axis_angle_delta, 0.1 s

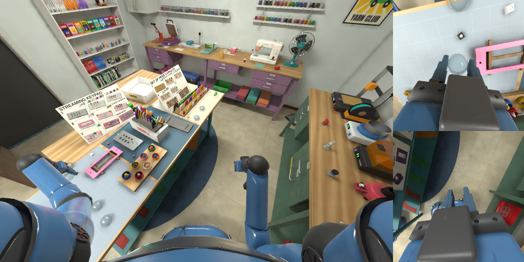R 432 -233 966, 41 0 -91, 0 -100 0, 25. L 411 729 906, 15 13 -98, 64 -77 0, 47. Base. Head 0 49. Camera 108 0 1630, 66 0 -75, 0 -100 0

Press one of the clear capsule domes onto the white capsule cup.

right position: 0.0 0.0 0.0
left position: 0.0 0.0 1.8; rotation: -0.92 0.39 0.05 0.2; gripper: 4.4
base: 0.0 0.0 0.0
head: -0.2 0.0
